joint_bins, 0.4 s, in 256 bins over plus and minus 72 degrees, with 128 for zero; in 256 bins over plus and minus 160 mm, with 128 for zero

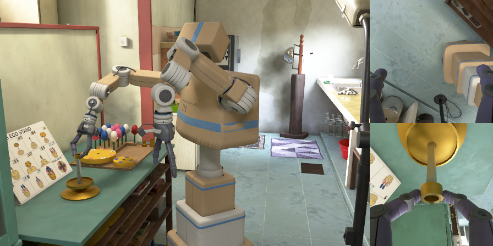R joints 102 28 -114 82 -43 1 23, 573 -171 183, 43 31 -85, -57 82 1, 25, tips 0 -21 144, 0 21 145. L joints 132 -13 125 97 62 36 -80, 406 388 277, 0 0 -100, 0 -100 0, 126, tips 0 75 146, 0 -74 147. Torso joints 510. Base. Camera 870 1453 691, -44 -87 -23, -89 45 -1

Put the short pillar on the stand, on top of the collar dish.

126 128 128 127 130 127 127 20 128 128 128 128 128 128 128 128 128 128 128 128 128 255 128 128 128 128 128 128 128 128 128 128
